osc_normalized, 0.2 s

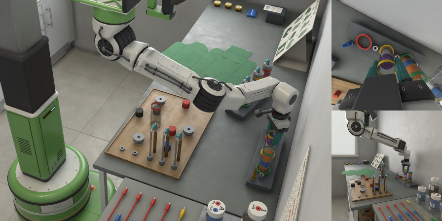R 927 227 935, 0 0 -100, 59 -81 0, 46. Base. Camera 938 -1114 2121, -26 71 -65, 92 38 6

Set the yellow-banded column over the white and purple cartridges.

[0.000, 0.000, 0.000, 0.000, 0.000, -0.684, 0.12, 0.000, 0.000, 0.000]
